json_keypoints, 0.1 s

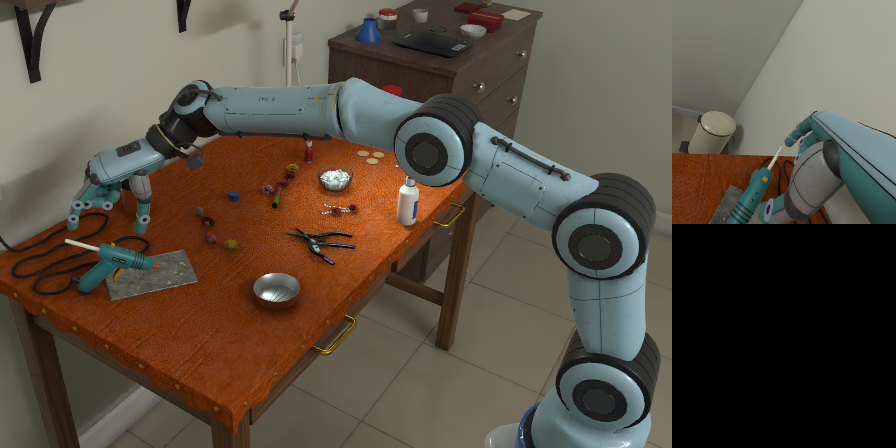R 696 723 137, -4 28 -96, -17 94 28, 64, tips 18 0 148, 18 112 149, 8 52 88, -11 48 79, -26 47 71. Camera -360 583 803, 81 -21 -54, -22 -97 4
{"arm": {"points": [700.8, 689.6, 252.3, 702.8, 683.7, 125.3, 689.0, 762.7, 149.0], "thumb": [17.8, 0.3, 148.0], "index": [17.7, 111.6, 148.9], "middle": [7.7, 51.9, 88.4], "ring": [-11.4, 47.6, 79.0], "little": [-25.5, 46.9, 70.9]}}

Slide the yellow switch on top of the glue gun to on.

{"arm": {"points": [700.9, 689.6, 253.1, 703.0, 682.7, 125.9, 688.8, 763.8, 150.2], "thumb": [17.8, -2.1, 148.1], "index": [17.8, 112.4, 148.8], "middle": [7.7, 51.9, 88.5], "ring": [-11.4, 47.6, 79.1], "little": [-25.3, 47.0, 71.1]}}
